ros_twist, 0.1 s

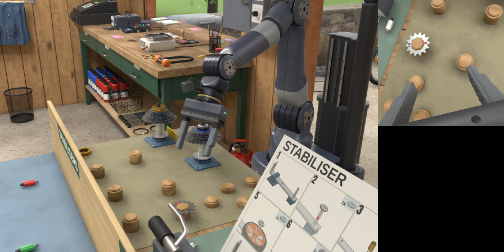R 540 180 1006, 49 28 -83, 50 -87 0, 74. Base. Camera 987 1044 1457, -42 -83 -37, -89 45 -1

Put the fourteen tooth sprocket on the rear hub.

twist: {linear: {x: 0.129, y: 0.171, z: -0.074}, angular: {x: 0.03, y: 0.03, z: 0.45}}
gripper: {position: 0.074}
cmd_vel: {linear: {x: 0.000, y: 0.000}, angular: {z: 0.00}}
